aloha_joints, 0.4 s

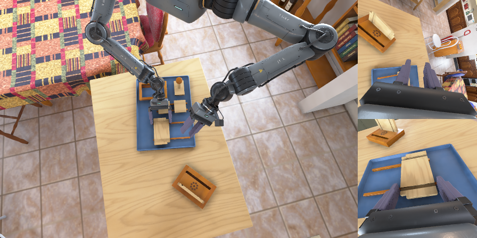R joints 57 3 -118 82 13 -49 -96, 454 176 30, 66 49 -57, 59 -80 0, 94. L joints 101 95 -112 132 -29 -22 -37, 490 359 307, 78 -19 -60, 25 -78 58, 34. Torso joints 725. Base. Camera 672 434 1079, -26 -16 -95, -53 85 0
[1.769, 1.667, -1.948, 2.303, -0.515, -0.391, -0.640, 0.36, 0.989, 0.058, -2.061, 1.431, 0.232, -0.857, -1.672, 1.00, 0.725, 0.000, 0.000, 0.000]

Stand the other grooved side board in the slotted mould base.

[1.769, 1.667, -1.948, 2.303, -0.515, -0.391, -0.639, 0.36, 0.989, 0.057, -2.062, 1.431, 0.234, -0.857, -1.672, 0.80, 0.725, 0.000, 0.000, 0.000]
